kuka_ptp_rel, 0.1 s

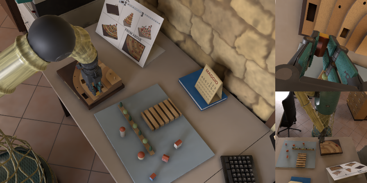R joints 124 13 29 111 -63 -36 -33, 668 -72 113, 0 0 -100, 99 13 0, 19. Torso joints 649. Base. Camera 427 -886 1217, 30 51 -81, 86 -51 0

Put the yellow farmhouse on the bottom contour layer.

PTP_REL {A1 0.12, A2 -1.58, A3 0.21, A4 1.07, A5 -0.87, A6 1.12, A7 2.29}
GRIP(0.0)
SET_torso({t1 1.2})
